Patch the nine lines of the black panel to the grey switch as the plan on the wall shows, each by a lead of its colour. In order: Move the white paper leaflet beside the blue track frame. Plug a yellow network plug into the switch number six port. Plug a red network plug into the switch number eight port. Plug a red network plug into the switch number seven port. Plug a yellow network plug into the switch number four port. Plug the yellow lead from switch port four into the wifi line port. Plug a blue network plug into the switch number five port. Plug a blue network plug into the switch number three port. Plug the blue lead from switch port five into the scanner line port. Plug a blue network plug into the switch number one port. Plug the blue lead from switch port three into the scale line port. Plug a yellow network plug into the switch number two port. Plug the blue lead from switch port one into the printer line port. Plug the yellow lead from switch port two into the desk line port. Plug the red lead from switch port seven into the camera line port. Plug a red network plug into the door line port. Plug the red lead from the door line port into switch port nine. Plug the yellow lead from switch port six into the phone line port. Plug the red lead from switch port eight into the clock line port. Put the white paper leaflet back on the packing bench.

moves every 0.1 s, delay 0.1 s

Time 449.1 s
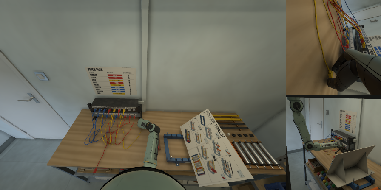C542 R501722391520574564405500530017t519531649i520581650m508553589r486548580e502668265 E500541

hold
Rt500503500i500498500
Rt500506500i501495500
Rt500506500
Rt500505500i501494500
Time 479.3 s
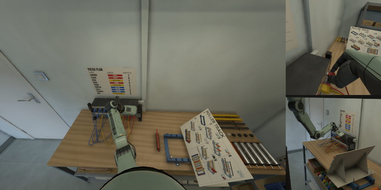C542 R476684400509589544599494491002t520541649i522570650m508554576r486551567e474652295 E500541

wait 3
R500500500t503513496i502488496
R500500499t500503499i500497499
Rt500499500i500501500
R500500498
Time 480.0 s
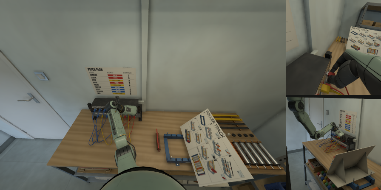C542 R476684399509589544599494491004t520539649i522570650m508554576r486551567e474652295 E500541

R500500492t500499500i500501500
R499500487i500501500
R499500487t500497500i500503500
R499500489
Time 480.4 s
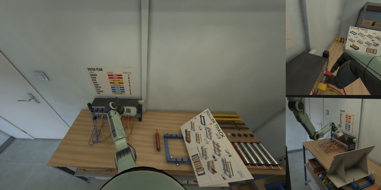C542 R476684395509589544599494491007t520537649i522572651m508554576r486551567e474654293 E500541

R499500494
Rt499501500i499502500m500501504r500498505
Ri499501500m500498508r500499506
Rt499504500i499497500m500498513r500498511
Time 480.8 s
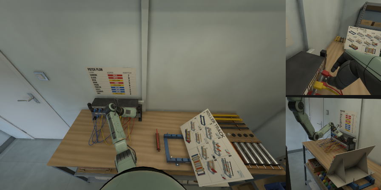C542 R476684393509589544599494491010t520536649i521575651m508554578r487550570e474656290 E500541

Rt500506500i501494500
Rt500506500i501493500
Rt500506500i501493500
Rt500506500i501493500
